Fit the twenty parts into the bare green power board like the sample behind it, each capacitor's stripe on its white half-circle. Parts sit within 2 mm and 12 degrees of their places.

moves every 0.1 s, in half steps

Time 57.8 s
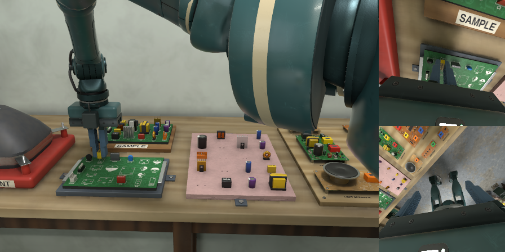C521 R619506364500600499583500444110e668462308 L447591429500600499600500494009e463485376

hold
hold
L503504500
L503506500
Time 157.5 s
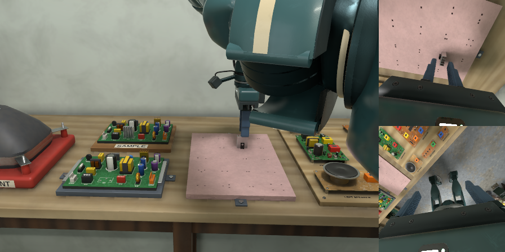C521 R619506364500600499583500444110e668462308 L537585450500600500505500600028e497486405

L493508499
L494510500
L497514500
L500524500
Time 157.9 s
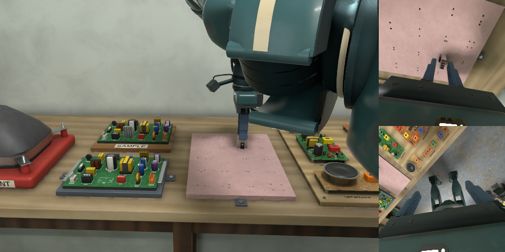C521 R619506364500600499583500444110e668462308 L536588450500600500506500600028e497487405

L500534500
L501532501
L500524500
L500514500
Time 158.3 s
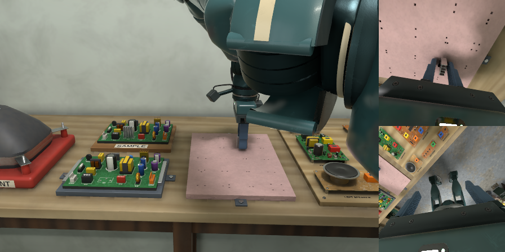C521 R619506364500600499583500444110e668462308 L536594450500600500506500600028e499490407

L499506501500500500484
hold
hold
hold
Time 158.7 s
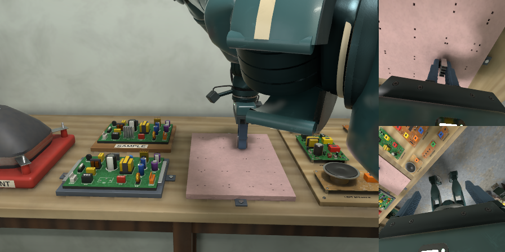C521 R619506364500600499583500444110e668462308 L536595450500600500506500600016e499490407

L500500500
hold
L500500500500500500495
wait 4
L500490500
L497476497500502500500
L484456491500514500500
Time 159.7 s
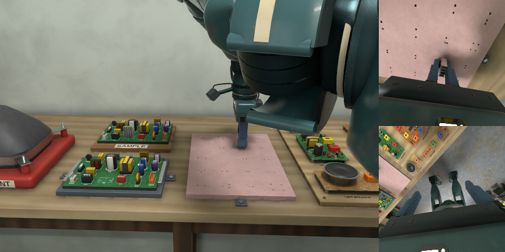C521 R619506364500600499583500444110e668462308 L536592450500600500507500600016e498489407

L468444485500530500500
L451448474500552500500
L436462467501570501500
L429478463501582501500e412516445
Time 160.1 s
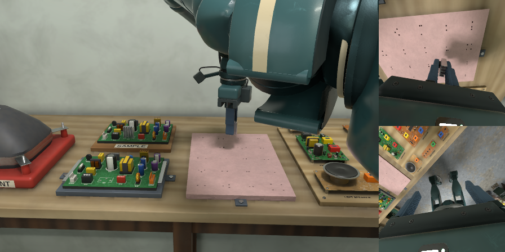C521 R619506364500600499583500444110e668462308 L528583446500600500535500594016e482487398

L427488461499586501500e415530442
L431496462499586501500e436518448
L436500464499582501500e461488454
L433500464500582503500e475466456
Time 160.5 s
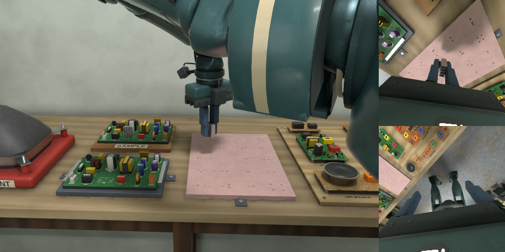C521 R619506364500600499583500444110e668462308 L511581437501600500588499548016e468490386

L427500461500586503500e482456454
L424500459500590500500e486452453
L424500459499594501500
L424500459499594501500
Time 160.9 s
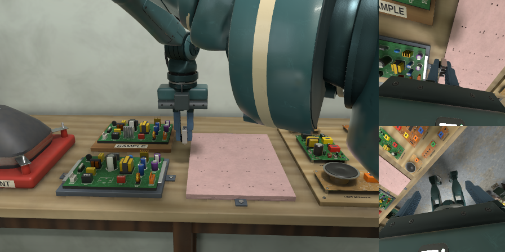C521 R619505364500600499583500444110e668462308 L496580428501600501599500484016e465480376

L424502459499594501500
L423500457500594500500
L424500456499594501500
L426500457500594503500
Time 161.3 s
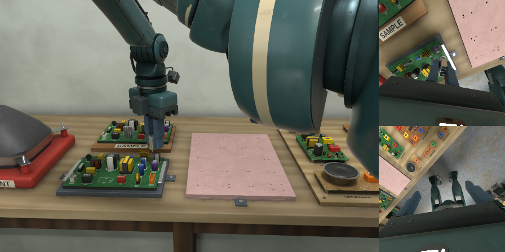C521 R619506364500600499583500444110e668462308 L481580420501600500572499430016e461476365

L426500457500594503500
L424502459500586500500
L424502459500574500500
L431512462499554501500
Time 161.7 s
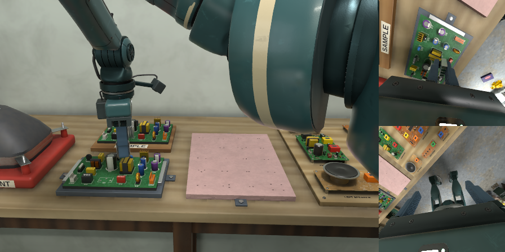C521 R619506364500600499583500444110e668462308 L463581410501600500508500400016e457476354

L446532470500530503500
L465544482501512501500e495514509
L485542492500504500500
L499530499
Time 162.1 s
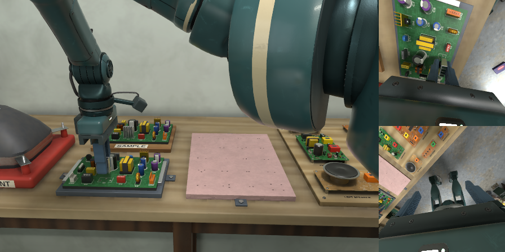C521 R619505364500600499583500444110e668462308 L455589406500600500494500400016e455479354

L500514500
hold
hold
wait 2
L501502501
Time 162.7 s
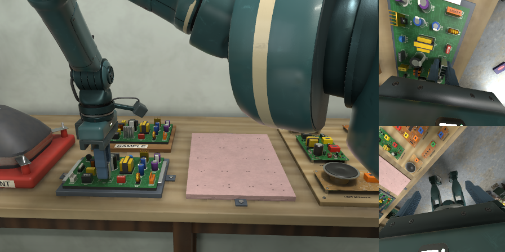C521 R619506364500600499583500444110e668462308 L455590406500600500494500400016e455480355

L501504501
L500506503
L499508501
L500508500
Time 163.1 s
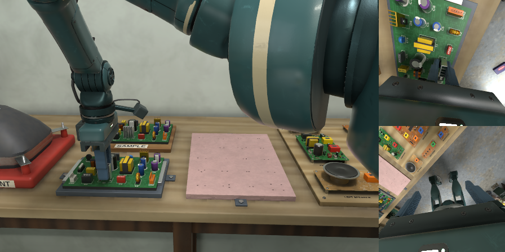C521 R619506364500600499583500444110e668462308 L455592406500600500494500400016e455481356

L501508499
L500506500
L500506500
hold
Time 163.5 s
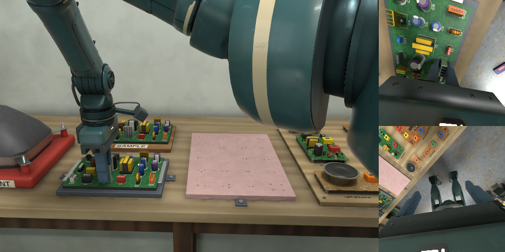C521 R619506364500600499583500444110e668462308 L455593406500600500494500400016e455481356

hold
L500502500500500500510
L500502500500500500508
hold
